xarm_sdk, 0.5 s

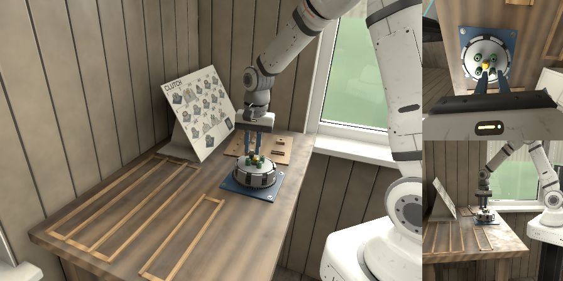R 154 -456 104, 0 -1 -100, 80 -60 0, 21. Base. Camera 540 220 507, -31 -84 -44, -94 34 1
arm.set_servo_cartesian([153.6, -456.2, 104.1, 179.9, 0.3, 53.0])
arm.set_gripper_position(166)
base.move(0.0, 0.0, 0.0)

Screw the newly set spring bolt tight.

arm.set_servo_cartesian([153.6, -456.2, 105.0, 179.9, 0.3, 53.1])
arm.set_gripper_position(3)
base.move(-0.1, 0.0, 0.0)
